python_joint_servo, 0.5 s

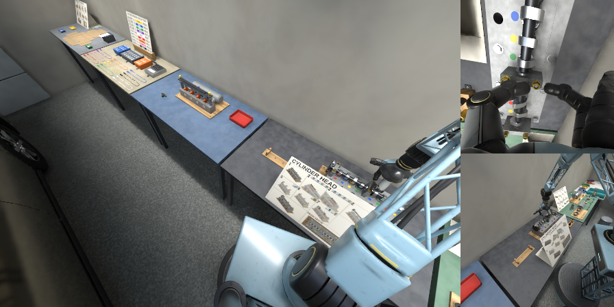R joints 26 40 -8 106 9 34 -26, 610 -338 154, 0 0 -100, 97 -24 0, 23, tips 0 -24 158, 30 123 159, 0 22 160, -30 125 157. Torso joints 637. Base. Camera 8 228 938, 54 20 -82, 35 -94 0
arm.servo_j([0.450, 0.704, -0.133, 1.857, 0.160, 0.590, -0.446])
arm.gripper.move(0.023)
arm.move_thumb(0.000, -0.024, 0.158)
arm.move_index(0.030, 0.123, 0.159)
arm.move_middle(0.000, 0.022, 0.160)
arm.move_ring(-0.030, 0.125, 0.157)
torso.move(0.637)
base.move(0.000, 0.000, 0.000)

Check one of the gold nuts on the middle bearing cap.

arm.servo_j([0.438, 0.705, -0.148, 1.859, 0.177, 0.589, -0.401])
arm.gripper.move(0.016)
arm.move_thumb(0.000, -0.020, 0.157)
arm.move_index(0.030, 0.125, 0.157)
arm.move_middle(0.000, 0.017, 0.160)
